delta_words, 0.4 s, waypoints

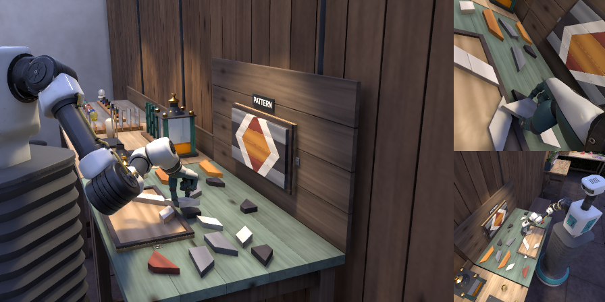R -154 554 1400, 2 100 3, 49 -3 87, 28, tips 15 17 124, 15 76 125, 7 45 62, -10 42 56, -22 42 51. Base. Camera 622, 0 27 96, 100 1 0

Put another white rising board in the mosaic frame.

R right 1 near 2 tipaway 0 close 15t501522495i503478495m500500500r500500500l501500500 B502510487
